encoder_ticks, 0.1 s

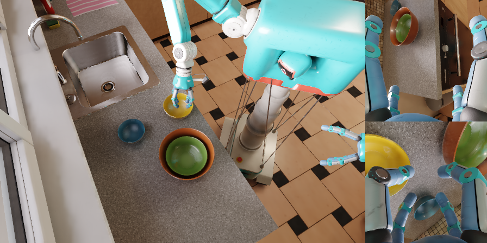R joints 5 130 -31 142 -114 23 -88, 328 -416 152, 47 8 -88, 79 -47 39, 45, tips 0 -29 123, 29 0 123, 0 29 123, -29 0 123. L joints 56 45 -27 101 -69 79 -139, 436 96 284, -13 -82 -56, -96 24 -13, 126, tips 0 73 123, 73 0 123, 0 -73 123, -73 0 123. Torso joints 511. Camera 844 -239 954, -47 -16 -87, -29 96 -2
2100,3525,1699,3662,756,2304,1052,45,0,-29,123,29,0,123,0,29,123,-29,0,123,2681,2563,1735,3198,1267,2946,465,126,0,73,123,73,0,123,0,-73,123,-73,0,123,511

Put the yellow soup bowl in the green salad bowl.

2064,3615,1671,3647,987,2202,792,45,0,-30,123,29,0,123,0,28,123,-30,0,124,2683,2564,1737,3198,1268,2946,467,126,0,73,123,73,0,123,0,-73,123,-73,0,123,510
